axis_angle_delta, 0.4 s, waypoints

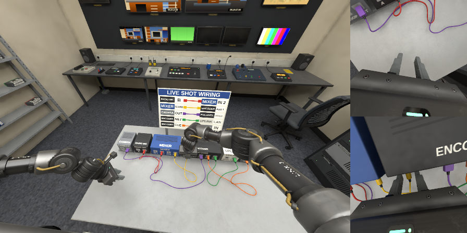R 548 -36 63, 16 0 -99, -1 -100 0, 32. L 366 332 131, 28 -25 -93, -64 -77 1, 32. Base. Camera 133 8 799, 74 7 -67, 9 -100 0

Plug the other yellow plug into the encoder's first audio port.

right position: -1.2 -0.4 1.7; rotation: 0.04 -0.71 0.70 0.3
left position: 0.0 0.0 0.0
base: 0.0 0.0 0.0
